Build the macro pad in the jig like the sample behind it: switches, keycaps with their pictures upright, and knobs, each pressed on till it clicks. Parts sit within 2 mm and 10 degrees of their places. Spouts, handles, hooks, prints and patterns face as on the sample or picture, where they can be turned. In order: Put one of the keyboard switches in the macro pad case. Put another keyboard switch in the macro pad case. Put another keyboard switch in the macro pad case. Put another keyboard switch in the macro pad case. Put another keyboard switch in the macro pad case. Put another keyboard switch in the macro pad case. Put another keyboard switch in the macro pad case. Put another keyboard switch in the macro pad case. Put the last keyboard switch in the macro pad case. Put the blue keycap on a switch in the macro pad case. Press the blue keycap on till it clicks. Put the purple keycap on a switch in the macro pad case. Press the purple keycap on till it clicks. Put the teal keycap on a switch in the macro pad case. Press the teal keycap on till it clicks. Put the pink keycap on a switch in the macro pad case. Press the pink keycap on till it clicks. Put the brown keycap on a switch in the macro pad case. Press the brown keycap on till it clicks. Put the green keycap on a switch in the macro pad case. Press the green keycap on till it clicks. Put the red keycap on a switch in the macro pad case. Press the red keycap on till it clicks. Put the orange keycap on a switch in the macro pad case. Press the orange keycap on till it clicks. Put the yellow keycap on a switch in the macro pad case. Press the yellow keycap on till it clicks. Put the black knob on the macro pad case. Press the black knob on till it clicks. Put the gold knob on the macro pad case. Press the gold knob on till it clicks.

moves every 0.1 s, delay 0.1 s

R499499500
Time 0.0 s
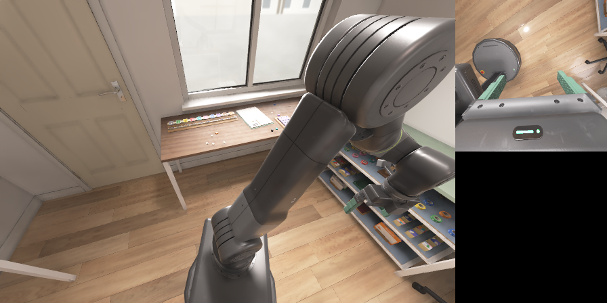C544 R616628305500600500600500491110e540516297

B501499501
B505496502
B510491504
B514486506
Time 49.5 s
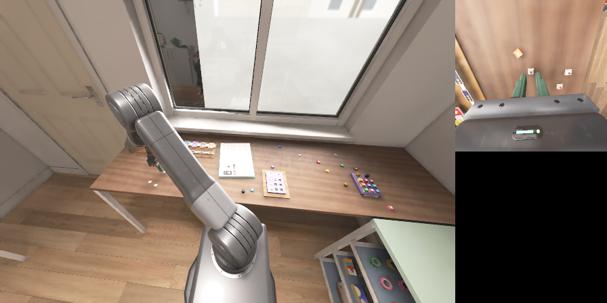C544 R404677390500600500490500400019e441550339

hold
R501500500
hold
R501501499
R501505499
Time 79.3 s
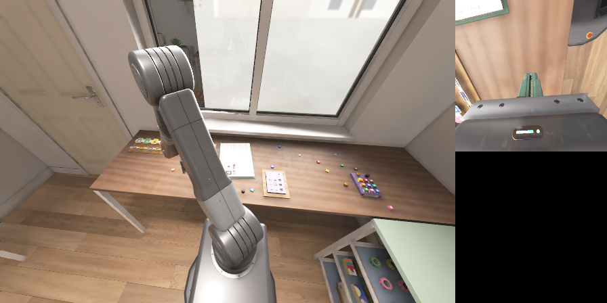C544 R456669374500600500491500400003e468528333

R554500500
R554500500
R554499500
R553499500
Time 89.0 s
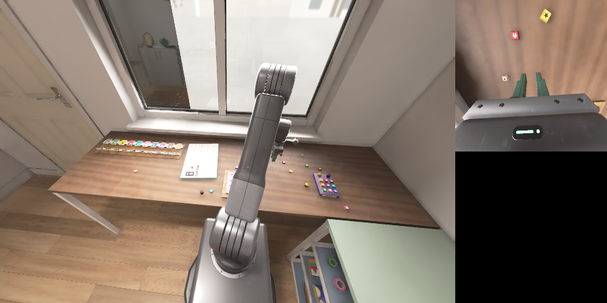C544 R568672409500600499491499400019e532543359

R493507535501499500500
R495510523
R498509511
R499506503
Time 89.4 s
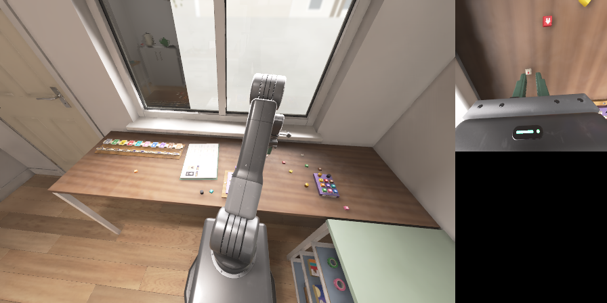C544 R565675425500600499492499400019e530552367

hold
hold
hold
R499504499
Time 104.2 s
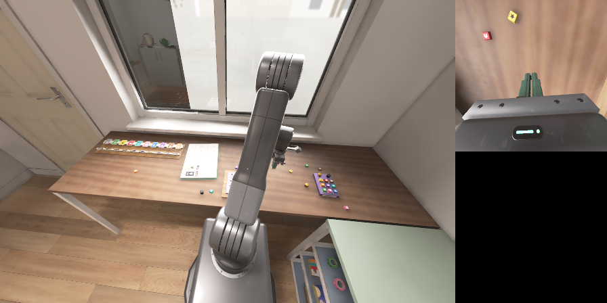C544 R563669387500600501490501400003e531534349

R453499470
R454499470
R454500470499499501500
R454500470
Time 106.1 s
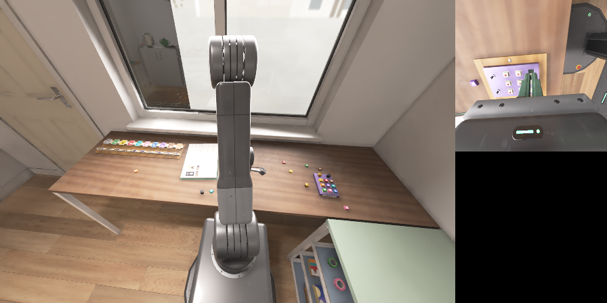C544 R517674358500600500491500400003e502525341

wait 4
R500505499
R500510499
R500511499
R500509499
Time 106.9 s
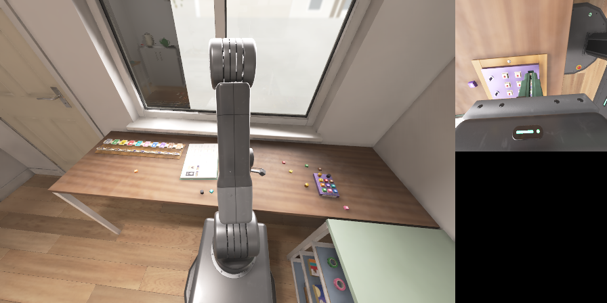C544 R517676357500600500491500400003e502527344

R500507499
R500506500
R500506500
R500508499
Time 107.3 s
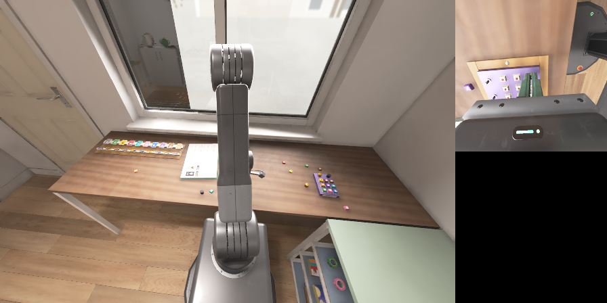C544 R517679357500600500491500400003e502530349

R500510499
R500513499
R500514499
R500513499
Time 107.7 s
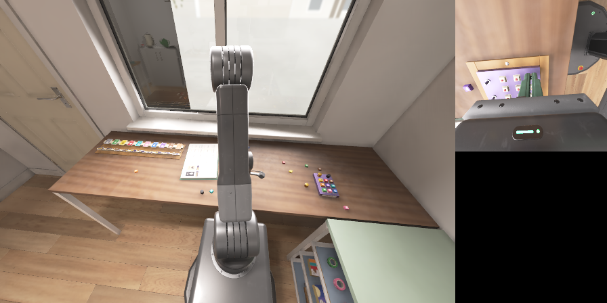C544 R517680358500600501491501400003e501531350

R500508499
R501503499
R501501499
hold
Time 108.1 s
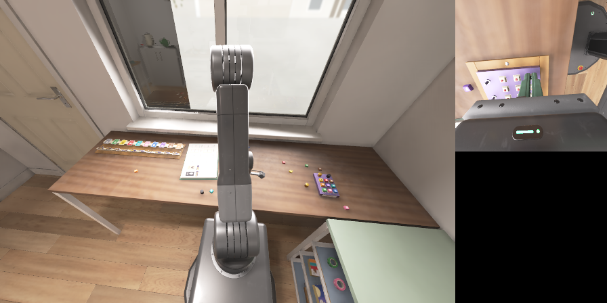C544 R517680358500600500491500400003e502530349

hold
R500501499500500500516
hold
hold
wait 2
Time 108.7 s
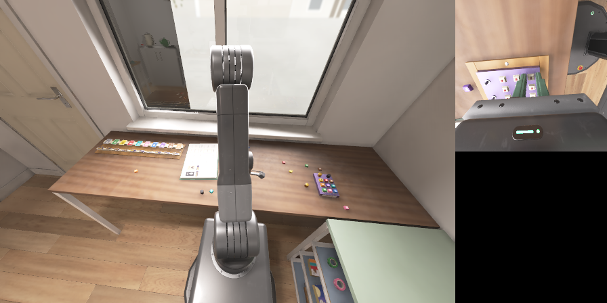C544 R517680357500600500491500400019e502531349

hold
R500497499
R500494499
R501489502500498499500
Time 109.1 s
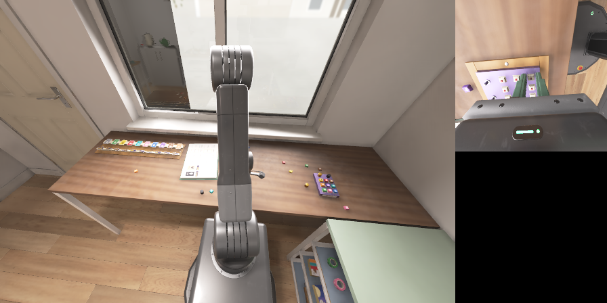C544 R517680357500600500491500400019e502530349

R502483508500494499500
R504483519500488498511
R507489532501479496500
R509495544501472495500
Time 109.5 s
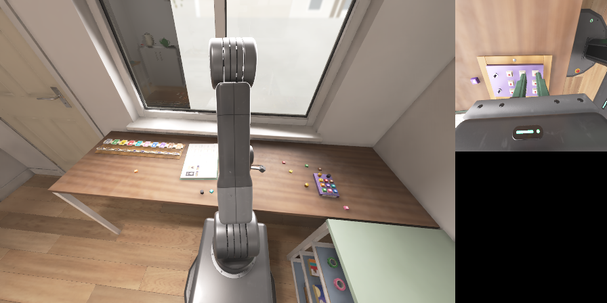C544 R518674362501600500501500400019e502526343

R511498551501468494500
R512499554502467494500
R512499555503467495500
R512499555504467496500
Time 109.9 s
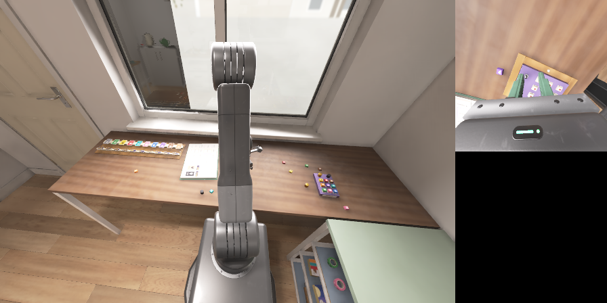C544 R523672384509600504547500412030e503529347

R511499555505467496500
R511499555506466496500
R512499554506466496500
R512499554506467497500
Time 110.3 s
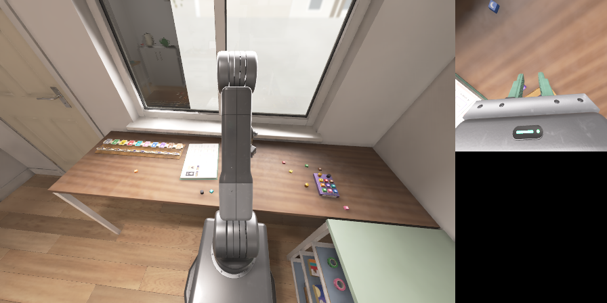C544 R528672409510598516584500446030e506535355

R512499554506467498500
R511499553506467499500
R511500551506467500500
R509503543506471501500
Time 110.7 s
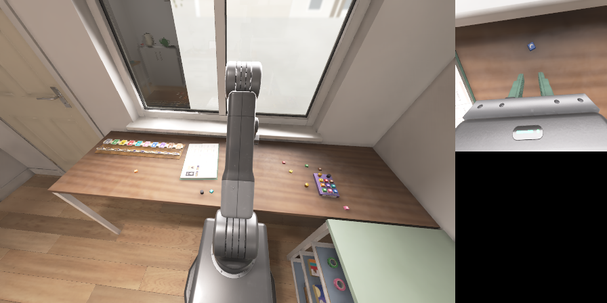C544 R533672433501596527600500494030e511543363

R507507531505478501500
R504507518503486500500
R501506507
R500504501
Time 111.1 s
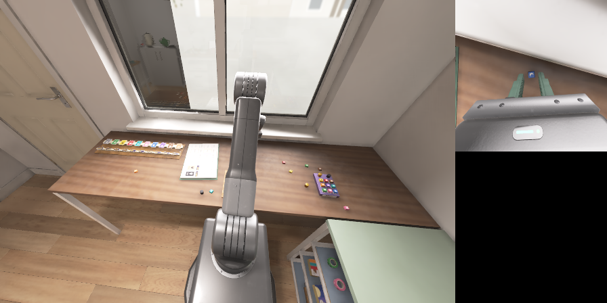C544 R536675448490594532596501528030e517551369

hold
hold
hold
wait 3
R499504499499500500500
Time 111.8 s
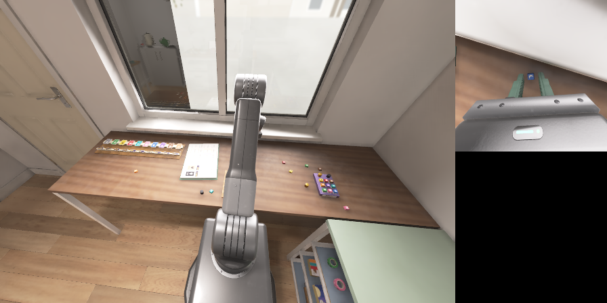C544 R536676448490594532596500529030e517552370

R499509499497500499500
R499512499496500498500
R499512498496500499500
R499507498
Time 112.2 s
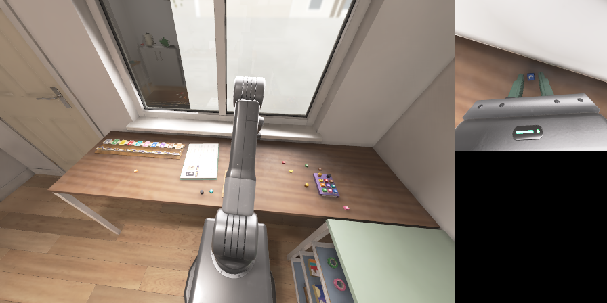C544 R536681448491596527596500528030e517556373

R500503499499500499500
R500503499
R500506500500500500500
R500507500
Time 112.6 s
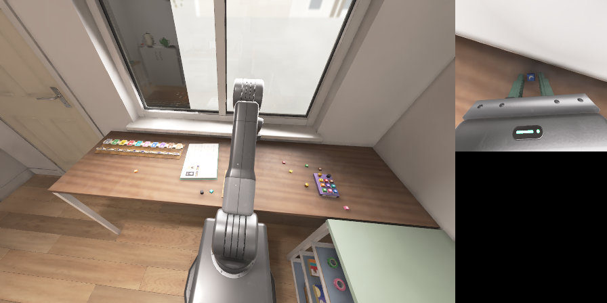C544 R536683448492596526596500529030e517557374

R500505499
R499503499
R499502499
R500501499
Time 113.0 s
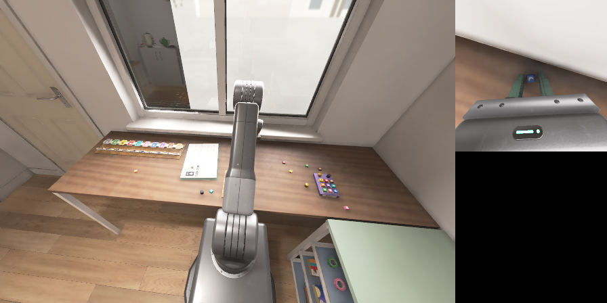C544 R535685448492596526596500529030e517559375

R500501499500500500470
hold
hold
hold
hold
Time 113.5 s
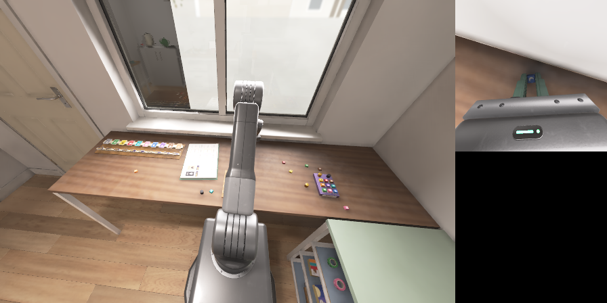C544 R536685448492596526596500529017e517559375

hold
R499500499
R499497499
R499491498
R498481491500497500500
R496475483500493500500
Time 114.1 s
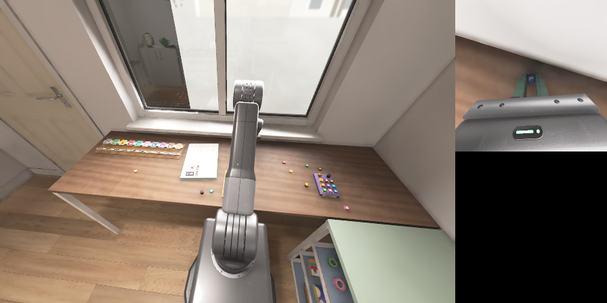C544 R535684448492596526596500529017e517558374

R494474471500489500500
R492478462500485500500
R490485456500483500500
R489493453499483500500
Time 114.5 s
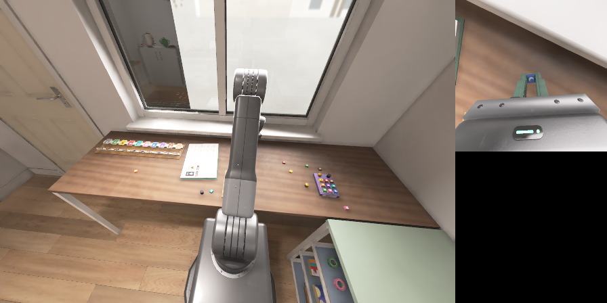C544 R533673436488596525590500544017e516546365

R489498452499483500500
R490499452500482500500
R490499452500482501500
R489500452500482501500
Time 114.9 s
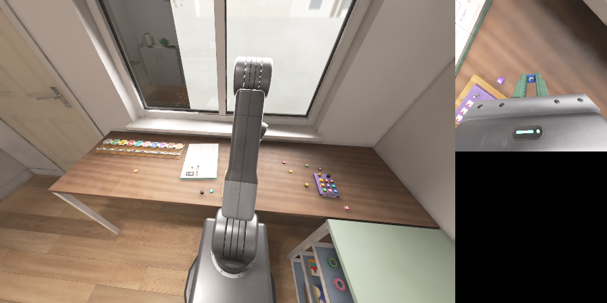C544 R528672415482596521575500566017e516537357

R489500452499482500500
R489499452499483500500
R489499452500483500500
R489500452500482500500
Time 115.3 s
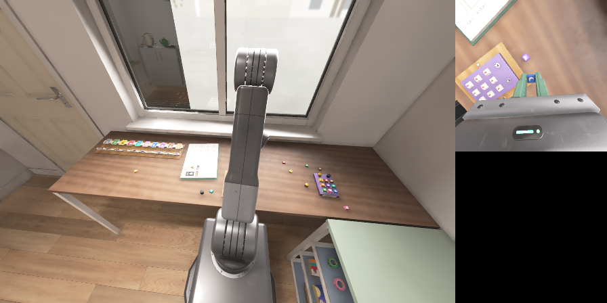C544 R524672394477596515554500584017e516531349

R490500452500482500500
R490500453499483500500
R490500454499483500500
R490501458500483500500
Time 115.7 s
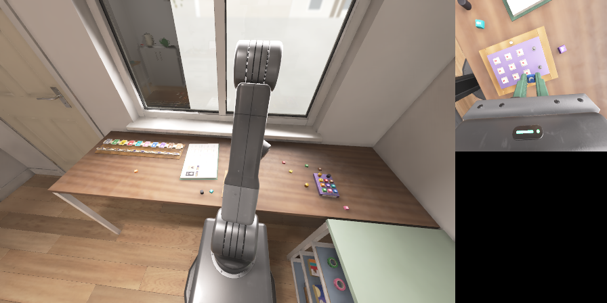C544 R519672371473596507527500596017e516526342

R492503467500487500500
R495506477500491500500
R497507488
R499505496
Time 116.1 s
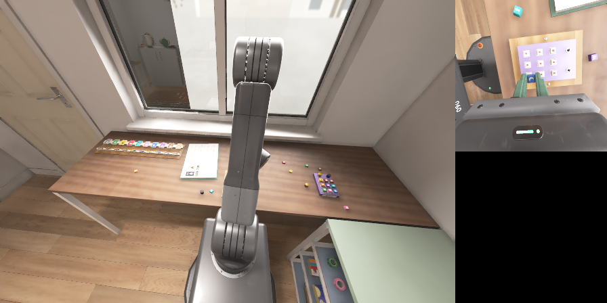C544 R516673358473596503510500600017e516526342

R500502499
hold
R500500500500499500500
hold
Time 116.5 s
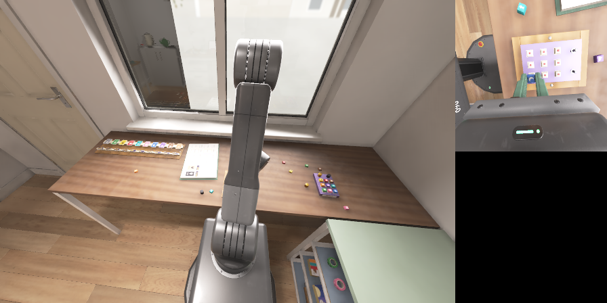C544 R516675357473596503509500600017e516527343

hold
hold
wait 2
R500503499
R500506499
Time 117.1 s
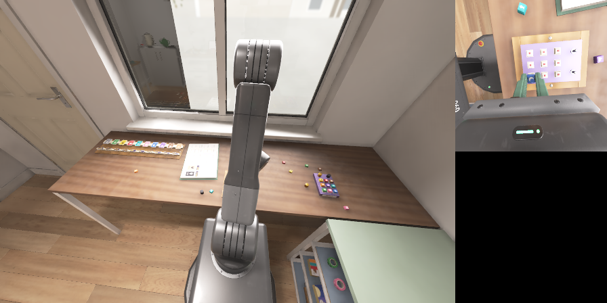C544 R516675358472596502508500600017e516527344

R500507500
R500506500
R500505499
R500505499
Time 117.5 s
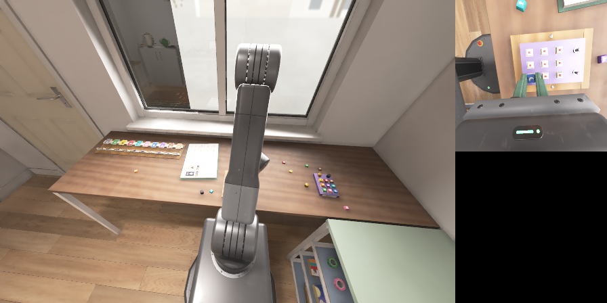C544 R516678358472596502508500600017e517529347

R500503499
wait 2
R500502499500500500510
R500502499500500500505
hold
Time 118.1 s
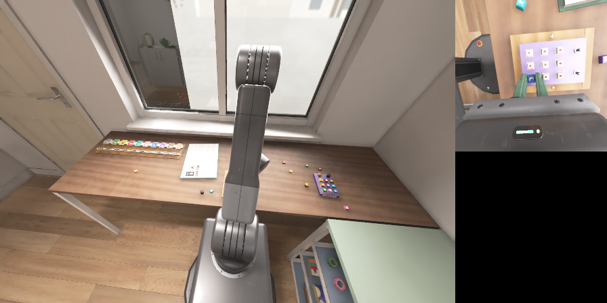C544 R516679358472596503508500600017e517530348

hold
R500498500
R500495500500500499500
R500493499499500497500
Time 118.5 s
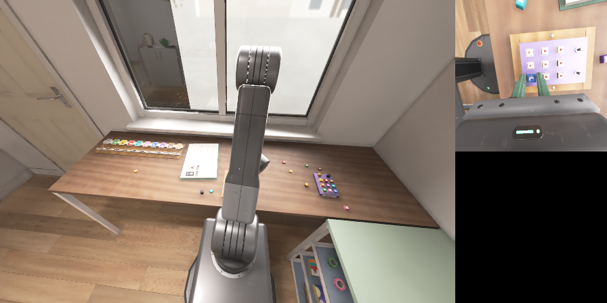C544 R516679357472596502508500600022e517530348

R500491499499500493500
R501493499499500489500
R501497499499500486500
R502500499499500485500
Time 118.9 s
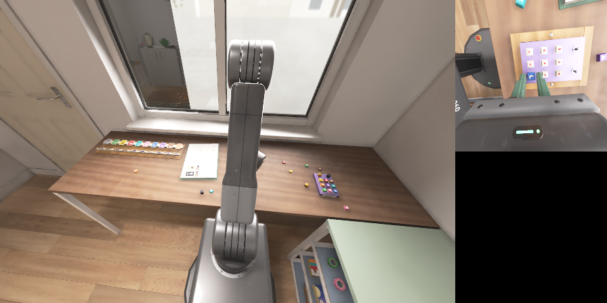C544 R516676358485599501509501600022e508527344

R501501500499500488500
R500500500500501493500
R500500500
R500500499500500499500
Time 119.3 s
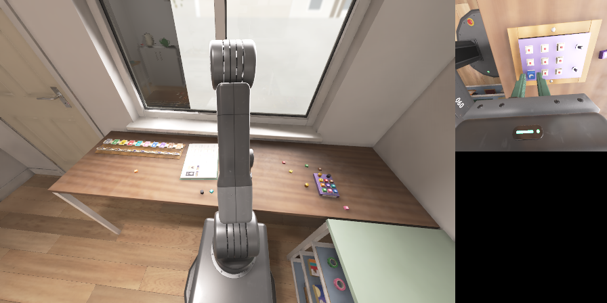C544 R517676357499600500509501600022e502527345

hold
hold
hold
R500500500500500500478
hold
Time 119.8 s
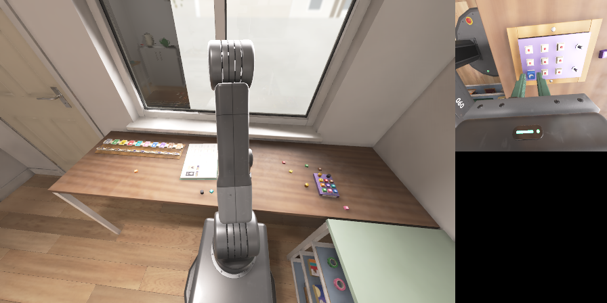C544 R517676357500600500509500600022e501527345

R500499499
hold
hold
hold
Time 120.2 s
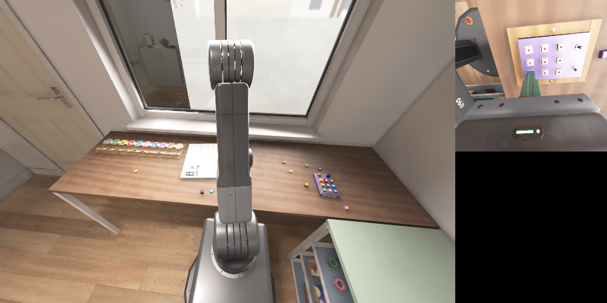C544 R517676358500600499509501600000e501527345

R500502500
R500506500
R500508499
R500509499
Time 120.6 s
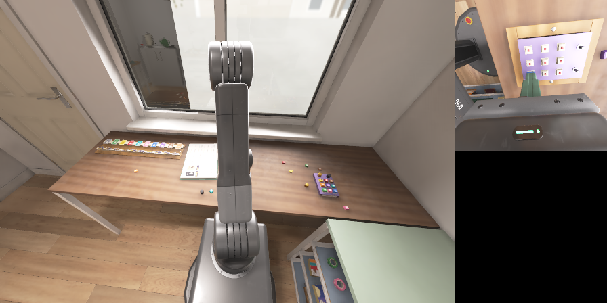C544 R517677358500600499509501600000e501528346

R500511499
R500513499
R500510499
R500504499
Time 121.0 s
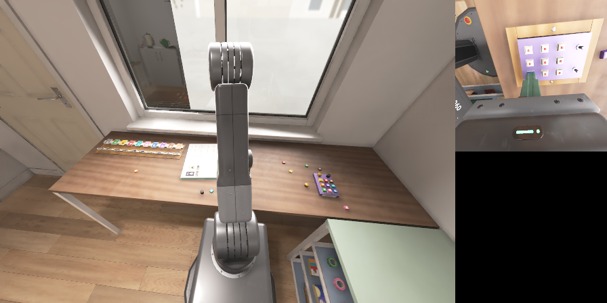C544 R517678358500600500509500600000e501529347

R500502499
R500501499
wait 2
R500498499
R500494500
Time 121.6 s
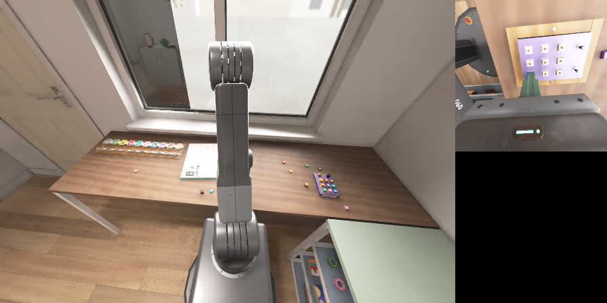C544 R517677358500600500509500600000e501528346

R500489502
R500487507500499500528
R499491518500498500500
R498496529500497500500
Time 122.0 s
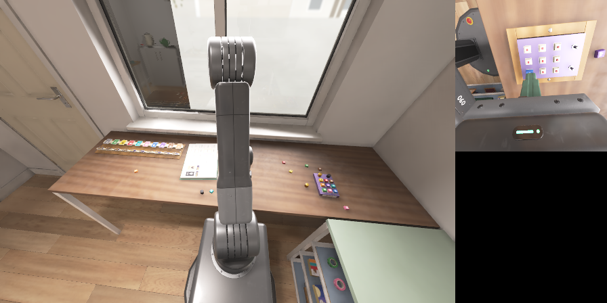C544 R517673359500600499508501600000e501525341

R497499538500497500500
R497500543501496500500
R497500545501496500500
R498500545500496500500
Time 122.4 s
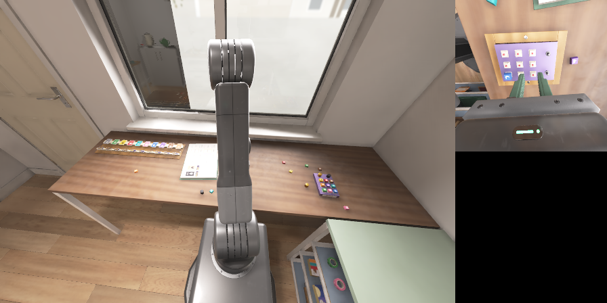C544 R515672375500600500503500600028e501527345

R498501544500496500500
R497502540500497500500
R497506531501497500500
R499509521
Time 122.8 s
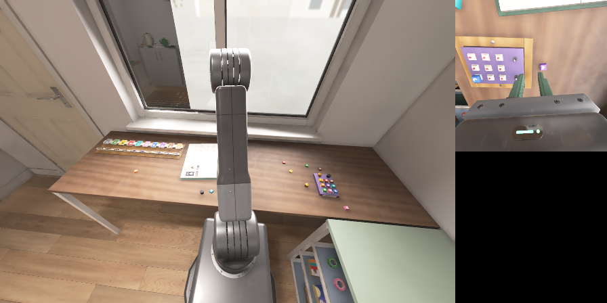C544 R514673395500600499497501600028e501533353

R500508510
R500506503
hold
R500500499500499500500
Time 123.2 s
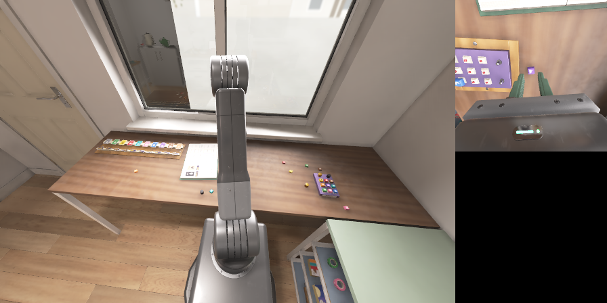C544 R514677401500600500496500600028e500537357

hold
hold
R500505499
R500511498
